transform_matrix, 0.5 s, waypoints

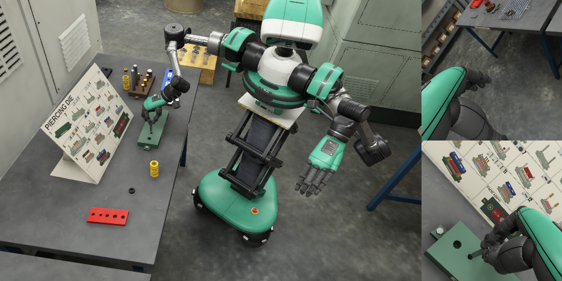R 459 -339 955, 5 -6 -100, 69 -71 8, 0, tips 15 39 124, 24 50 126, 6 55 125, -10 43 56, -22 41 51. L 500 339 1189, 0 0 -100, -100 0 0, 96, tips 15 12 123, 21 -106 124, 4 -106 125, -13 -107 122, -28 -104 102. Base. Camera 1152 378 1849, -61 -36 -70, -59 80 11
right matrix: 0.718 0.695 0.050 0.459 0.696 -0.715 -0.064 -0.339 -0.009 0.081 -0.997 0.955; gripper: 0.000; thumb: 0.015 0.039 0.124; index: 0.024 0.050 0.126; middle: 0.006 0.055 0.125; ring: -0.010 0.043 0.056; little: -0.022 0.041 0.051
left matrix: 0.002 -1.000 -0.001 0.500 -1.000 -0.002 -0.004 0.339 0.004 0.001 -1.000 1.189; gripper: 0.096; thumb: 0.015 0.012 0.123; index: 0.021 -0.106 0.124; middle: 0.004 -0.106 0.125; ring: -0.013 -0.107 0.122; little: -0.028 -0.104 0.102
base: 0.000 0.000 0.000

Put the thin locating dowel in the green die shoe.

right matrix: 0.717 0.695 0.052 0.461 0.697 -0.714 -0.063 -0.338 -0.006 0.081 -0.997 0.951; gripper: 0.001; thumb: 0.015 0.048 0.121; index: 0.022 0.046 0.123; middle: 0.006 0.047 0.121; little: -0.021 0.041 0.052
left matrix: 0.001 -1.000 -0.001 0.500 -1.000 -0.001 0.000 0.339 0.000 0.001 -1.000 1.190
base: 0.000 -0.001 0.000
